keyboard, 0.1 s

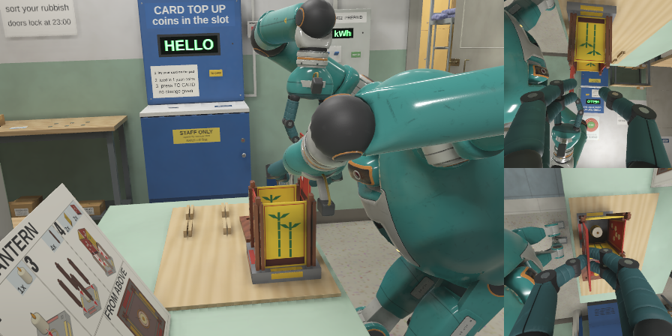R 101 186 837, -8 100 -2, -99 -9 -9, 0, tips 0 -7 144, 12 6 146, -12 6 146. L 72 205 669, -11 49 86, -99 0 -13, 31, tips 0 25 145, 12 -24 147, -12 -24 147. Base. Camera 464, -1 27 96, 100 3 0

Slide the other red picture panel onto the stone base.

R> a1 f16 L> x1
